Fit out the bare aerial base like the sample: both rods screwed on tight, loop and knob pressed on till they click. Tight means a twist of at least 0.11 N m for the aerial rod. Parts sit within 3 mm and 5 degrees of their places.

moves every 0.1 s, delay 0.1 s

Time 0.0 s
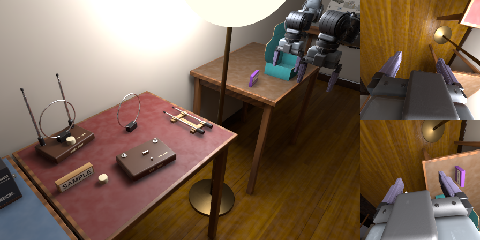C534 R622624545500600500426500567094e671577620 L618607465500600500426500567094e702579479

hold
B503502499
B509506498
B518512496
B527517493
B536522491
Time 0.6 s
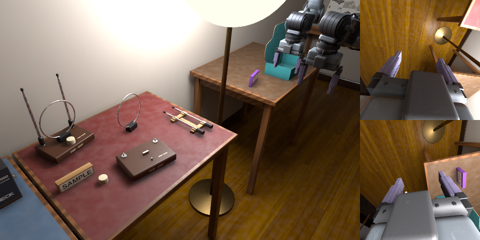C534 R621624539500600500427500568094e671577615 L616607460500600500427500568094e701579474

B543527489
B548530488
B552533487
B555534486
B556535485
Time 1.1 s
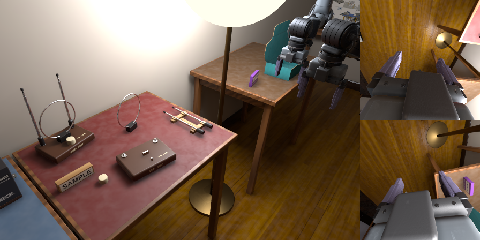C534 R615624513500600500430500571094e669577589 L607607434500600500430500571094e692579447

B555534486
B552533487
B548531488
B544528489
B538524490
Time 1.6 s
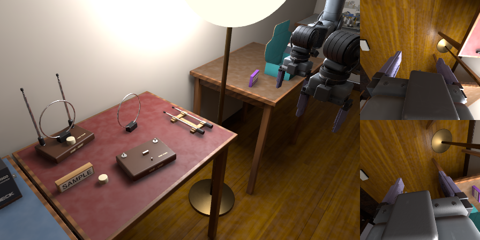C534 R607624484500600500433500575094e665577556 L595607405500600500433500575094e681579413

B530519492
B521513494
B512508497
hold
hold
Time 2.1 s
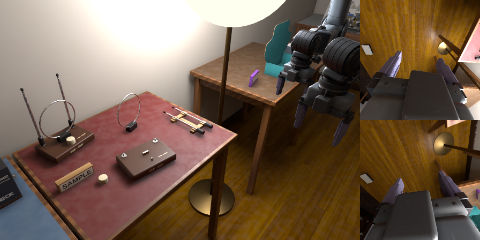C534 R603624471500600500435500576094e662577540 L589607393500600500435500576094e674579396

hold
hold
hold
hold
B501500500
B509501497
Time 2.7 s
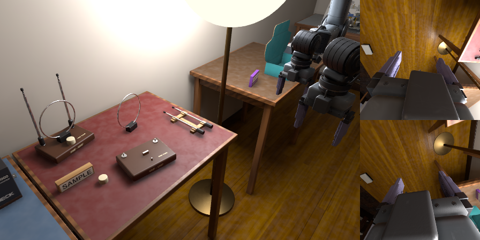C534 R603624472500600500435500576094e662577540 L589607393500600500435500576094e674579396

B522502493
B535504489
B546505485
B554505483
B559505481
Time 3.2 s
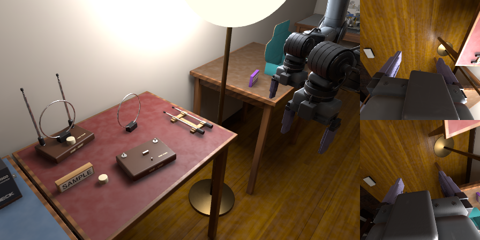C534 R592624462500600500438500579094e655577530 L575607385500600500438500578094e663579387

B561506480
B559506481
B555505482
B548504484
B538504488
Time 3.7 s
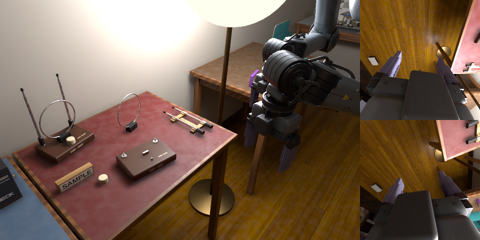C534 R569624446500600500444500583094e637577509 L546607370500600500444500583094e634579365

B526503492
B513501496
hold
hold
hold
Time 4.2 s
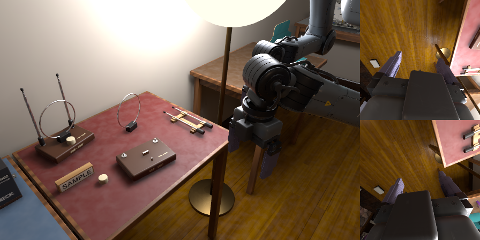C534 R562624442500600500446500584094e629577502 L538607366500600500446500584094e623579358

hold
hold
hold
Re506500494
Re515500484
Re519500477
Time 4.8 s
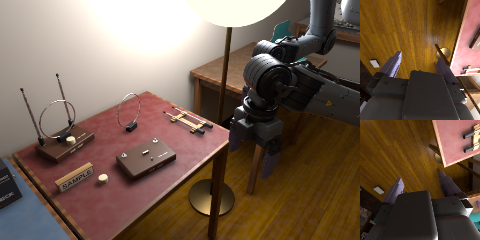C534 R562624442500600500446500584094e631577501 L538607366500600500446500584094e623579358

Re519500474
Re518500472
Re516500472
Re513500471
R495506504501503500460e505501480
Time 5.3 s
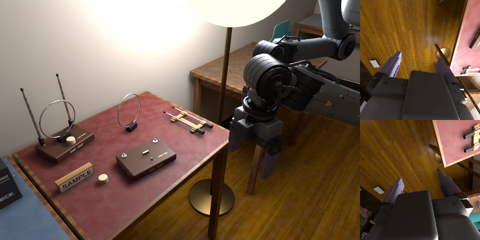C534 R562624442500600500446500584094e641577486 L538607366500600500446500584094e623579358

R488518510503508500460e493505496
R481528515504513501460e483508508
R477534519505516501500
R475535521505517501460
R475533523504518500460
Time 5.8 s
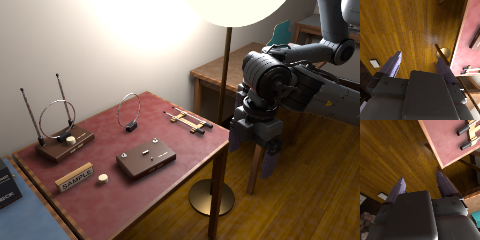C534 R555635448500600506461495592076e636580484 L538607366500600500446500584094e623579358

R477528524503519499460
R479523524502518498469
R480518525501518497500
R482513525499518497500
R483510525498518496500
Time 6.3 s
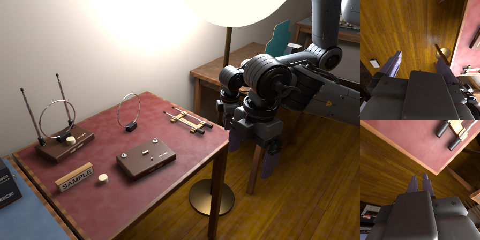C534 R542650461506599510495491599017e625585479 L538607366500600500446500584094e623579358

R484509526498518495500
R483508526499518495500
R483508527498518495500
R482507528497517495500
R481506529496517495500
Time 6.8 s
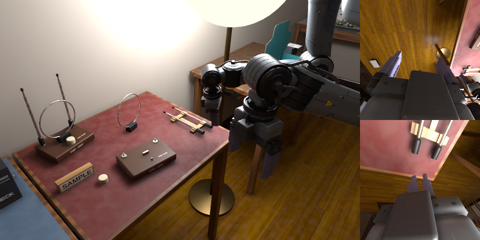C534 R533655475518598501529494596017e613589467 L538607366500600500446500584094e623579358

R481504532495517495500
R480503534494516494500
R479502534494516494500
R478501534494515494500
R483506528495512495500
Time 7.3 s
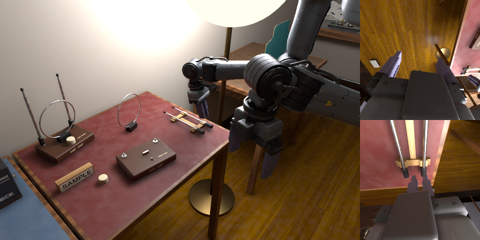C534 R522658493526595483557499582017e590590466 L538607366500600500446500584094e623579358

R490514518497508497500
R496515508498504499500
hold
hold
R500500500
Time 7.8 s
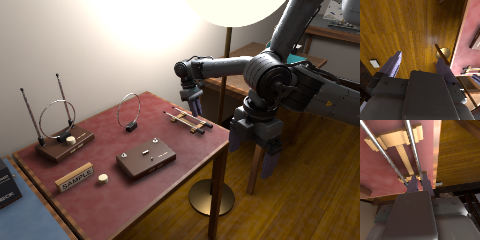C534 R517663501528592473568500574017e577588472 L538607366500600500446500584094e623579358

hold
R500505501499500498500
R500513501496499495500
R500516501495499494500
R500516500495500494500
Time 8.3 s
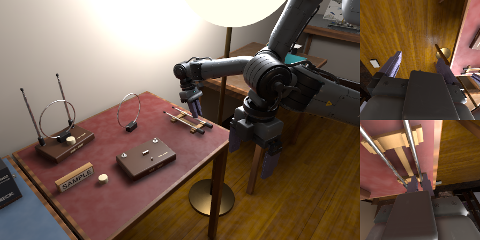C534 R517666501532590471567500574017e574587474 L538607366500600500446500584094e623579358

R501512500496500496483
R500506500
hold
R500500500
hold
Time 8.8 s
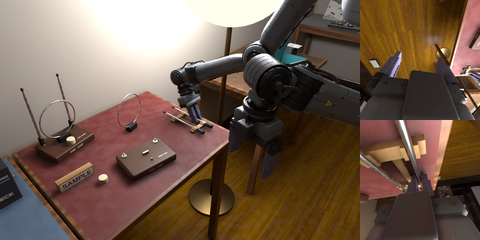C534 R517671501537587467567500574017e567584479 L538607366500600500446500584094e623579358

hold
hold
hold
hold
R500488500503500503500
R499475500507500507500
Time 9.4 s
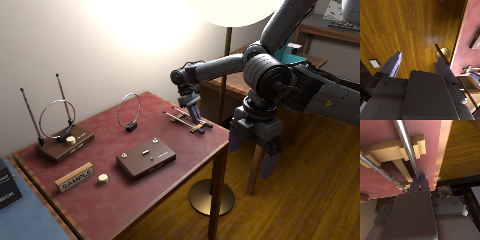C534 R517670502537587467567500574008e567584479 L538607366500600500446500584094e623579358

R500471499510500510500
R497471498511499513500
R489472491510498515500
R479475482509496515500
R471478475508494515500
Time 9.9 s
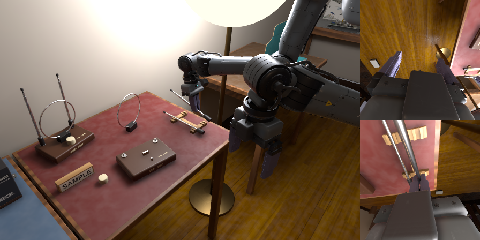C534 R514654499515598485565502576008e585589468 L538607366500600500446500584094e623579358

R467481472508493516500
R466482470507493517500
R465483470507493516500
R465484470507493516500
R465485470507493517500
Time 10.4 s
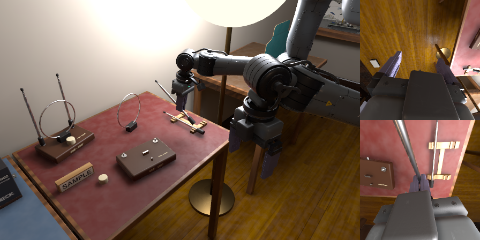C534 R495644483486599500553508584008e592590465 L538607366500600500446500584094e623579358

R466487470506493517500
R465487470507493516500
R465487470507493516500e491498526
R465488470507492516500
R466490470507492516500
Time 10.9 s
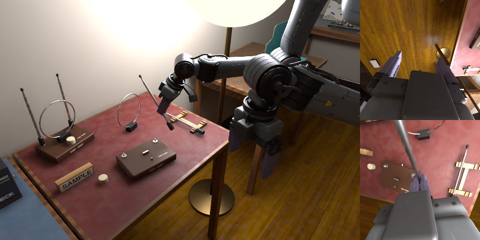C534 R476637466456589509538510592008e590590476 L538607366500600500446500584094e623579358

R465490469507493517500
R465491469507493517500
R465493469507493516500
R466494469507493516500
R466495469507493516500
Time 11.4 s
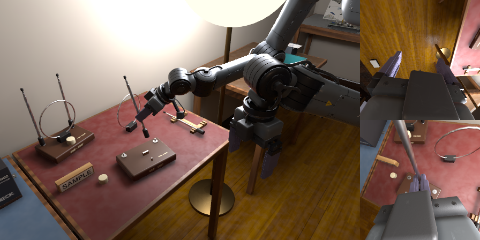C534 R458632449430570511522507597008e577587482 L538607366500600500446500584094e623579358

R467497469507493516500
R469499471506493515500
R480509481504496510500
R491519493502498504500
R498515499501499501500
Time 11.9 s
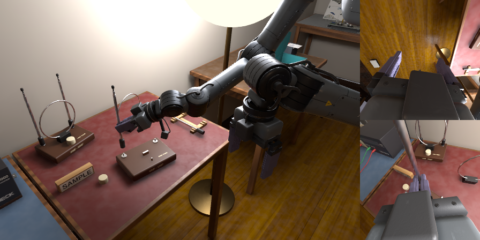C534 R443634435414550509511500599008e565584473 L538607366500600500446500584094e623579358

R500506500
hold
hold
R501506501
R501512501500501500500
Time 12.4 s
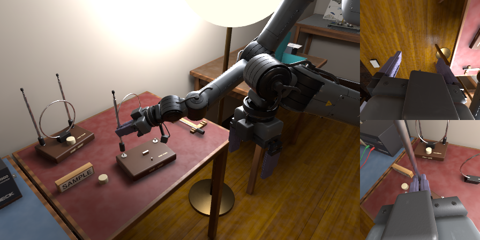C534 R443637435414550509510500599008e564583471 L538607366500600500446500584094e623579358

R501512501
R500508500
R500505500
hold
hold
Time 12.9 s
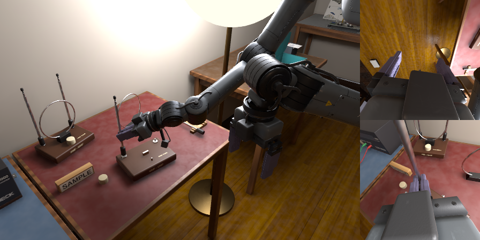C534 R443642435414550510511500599008e564583468 L538607366500600500446500584094e623579358

hold
hold
R500502501
R500504501500500500514
hold
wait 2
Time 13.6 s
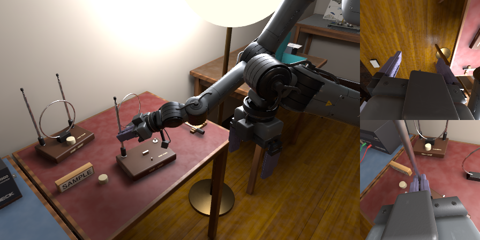C534 R444643435414550510511500599008e564583468 L538607366500600500446500584094e623579358

hold
hold
R500497499
R500486499500500496500
R500475500499500492500
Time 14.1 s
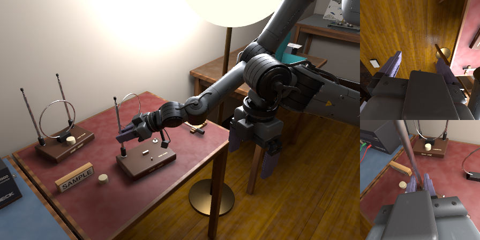C534 R444642435414551510511500599022e563583468 L538607366500600500446500584094e623579358

R500468501498500488500
R500467501498500485500e494496510
R500472499498500483500e490495503
R500479500498500483500
R500485500498500482500
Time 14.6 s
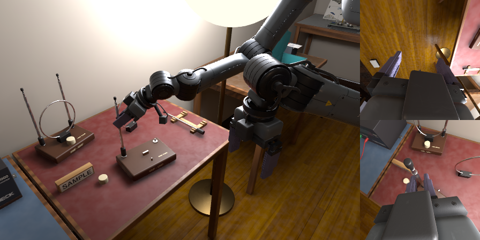C534 R444626435430571508511500599022e562582473 L538607366500600500446500584094e623579358

R501487500498500482500
R500490500498500483500
R501494500498500483500
R501497500498500483500
R501499499498500483500
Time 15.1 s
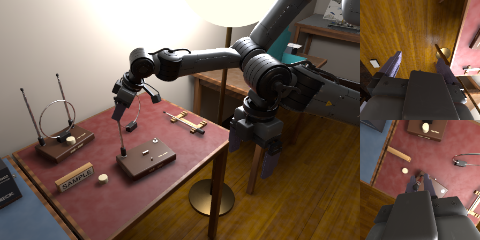C534 R444621435457590505511500599022e554578464 L538607366500600500446500584094e623579358

R501499500498500482500
R501498500498500482500
R501498500498500483500
R501499500499500485500
R501498500499500488500
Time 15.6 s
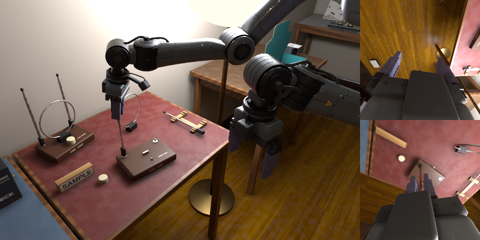C534 R445620435488599501511500599022e541567455 L538607366500600500446500584094e623579358

R501498500499500490500
hold
R500499500
hold
R500500500500500500478
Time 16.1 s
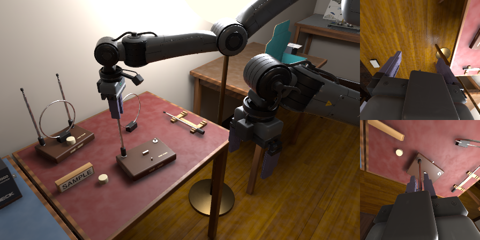C534 R445620435500600500511500599022e534559453 L538607366500600500446500584094e623579358

hold
R500501500
hold
hold
hold
hold
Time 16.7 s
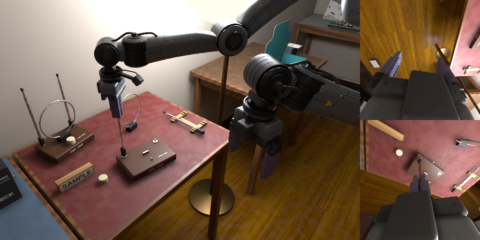C534 R445620435500600500511500599008e534559453 L538607366500600500446500584094e623579358

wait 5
R501500501500521500500
R501500501500541500500
R500500500500547499500
R500500500500548500500
R501500500500548500500
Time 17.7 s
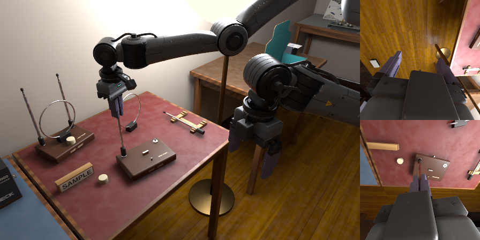C534 R445620435500600500555500583008e533558451 L538607366500600500446500584094e623579358

R501500500499548500500
R501500500500548500500
R500500500500548500500
R501500499499548500500
R501500499499547500500
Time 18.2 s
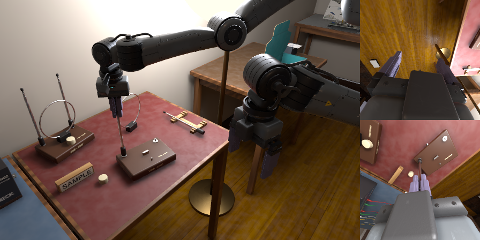C534 R445620435500600500600500506008e530553446 L538607366500600500446500584094e623579358

R501501499500548500500
R500501499500548500500
R501500499499548500500
R501500499500547500500e495488497
R501501499500547500500
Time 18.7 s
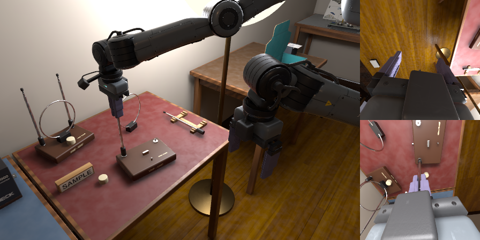C534 R445620435500600500566500424008e526542442 L538607366500600500446500584094e623579358

R501501500499546500510
R501500500500538500508
R501500499500528500500
R501501500500515500500
hold
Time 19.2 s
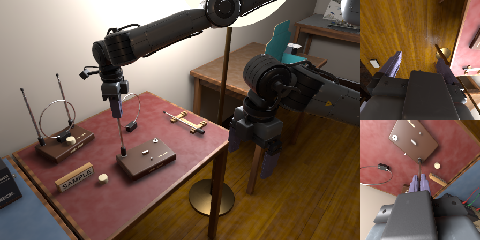C534 R445620435500600500496500400008e523537442 L538607366500600500446500584094e623579358

R499500499
hold
hold
hold
R500500501500478500500
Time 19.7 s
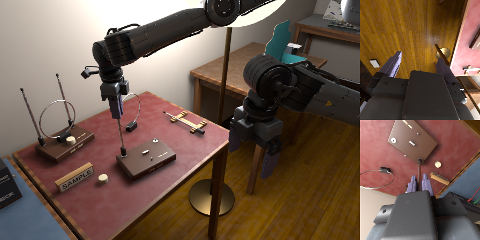C534 R445620435500600500492500400016e523537442 L538607366500600500446500584094e623579358

R500500501500456500500
R500500500500448500500e507515500
R500500499500448500500
R501500499500449500500
R500500500499448500500
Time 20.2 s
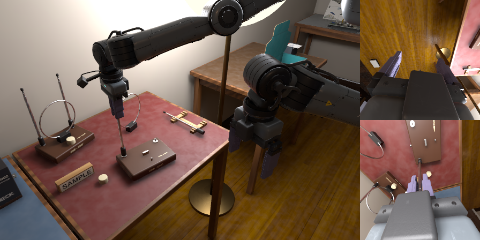C534 R445620435500600500567500426016e526542442 L538607366500600500446500584094e623579358

R500500500499448500500
R500500501500449500500
R500500500500448500500e509520511
R500501500500448500500
R500501501500449500500
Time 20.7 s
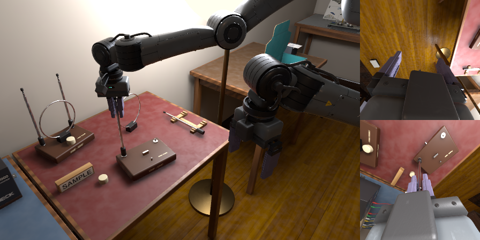C534 R445620435500600500599500516016e530552446 L538607366500600500446500584094e623579358

R500500500500449500500
R499500500499449500500
R500500500499448500500
R500499500500448500500
R500500500500449500500
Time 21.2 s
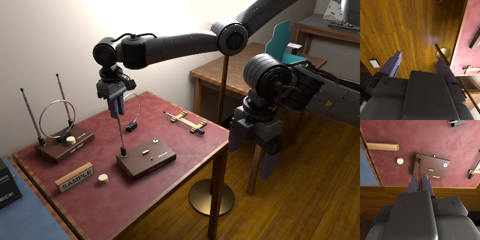C534 R445620435500600500540500592016e533558451 L538607366500600500446500584094e623579358

R499500500499449500500
R500500500500449500500
R501501500500449500500
R500501501500449500500
R499500501500449500500
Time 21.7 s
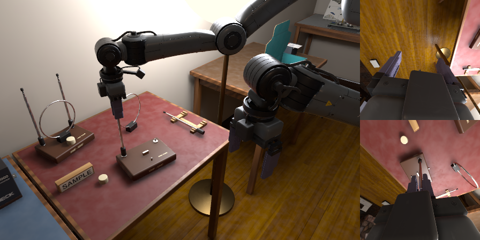C534 R445620435500600500446500584016e533559455 L538607366500600500446500584094e623579358

R500499499500448499500
R500499499499448499500
R500499500499449500500
R500500500500449500500
R500500500500449500500
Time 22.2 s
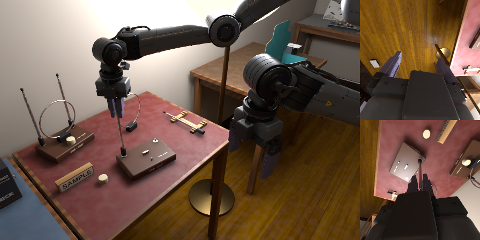C534 R445620435500600500400500501016e529554458 L538607366500600500446500584094e623579358

R499500500500449500500
R500500501500449500500
R500500500499449500500
R500500500499449499500
R500500500500448500500
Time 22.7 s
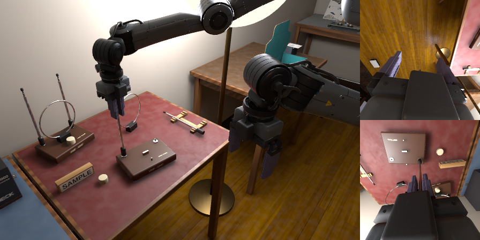C534 R445620435500600500444500417016e523545461 L538607366500600500446500584094e623579358

R500499500500450500484
R501500500500460500500
R499499500500472500500
R500500500500485500500
hold
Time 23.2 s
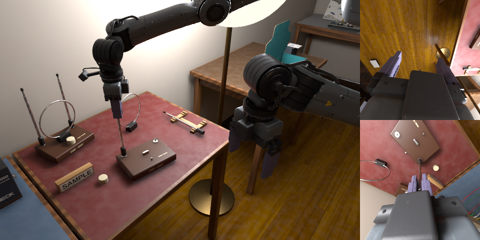C534 R445620435500600500515500401009e520538460 L538607366500600500446500584094e623579358

hold
hold
hold
R500500499500522500500e503507501
R500500499500544500500
R500500500500552500500
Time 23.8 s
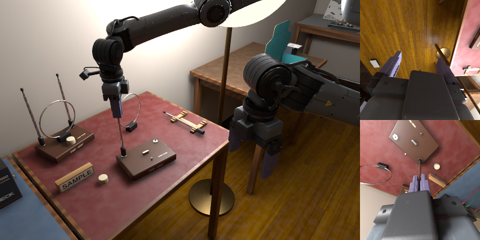C534 R445620435500600500494500400008e520539461 L538607366500600500446500584094e623579358

R500500500500552500500
R500500500500552500500e508516500
R500500500500552500500
R500500500500552500500
R500500500500552500500
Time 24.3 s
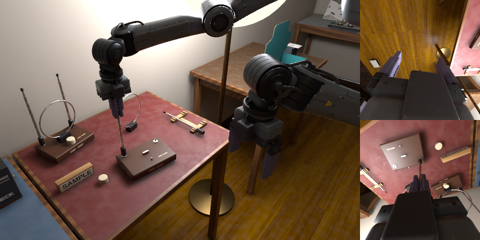C534 R445620435500600500413500451008e524547461 L538607366500600500446500584094e623579358

R500500500500551500500
R500500500500551500500
R501500500500552500500
R501500500500552500500
R501500500500552500500
